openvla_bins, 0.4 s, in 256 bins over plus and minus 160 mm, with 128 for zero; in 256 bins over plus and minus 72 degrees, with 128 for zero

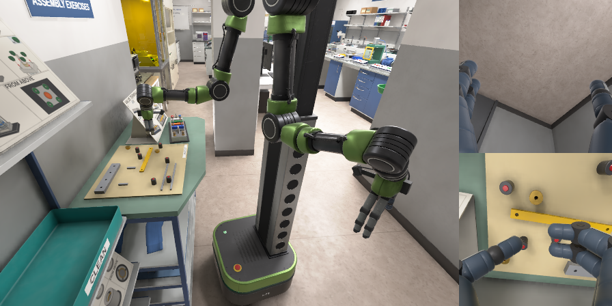R -423 -104 1194, -4 88 48, 37 45 -81, 26, tips 0 -22 129, 12 21 131, -12 21 131. L 391 169 595, 4 88 47, 81 -30 50, 126, tips 0 75 145, 12 -74 147, -12 -74 147. Base. Camera 649, 2 -86 -51

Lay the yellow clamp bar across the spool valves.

123 151 109 130 86 104 54 128 128 128 128 128 128 128 128 128 128 128 128 128 128 128 255 128 128 128 128 128 128 128 128 128 128 128 128
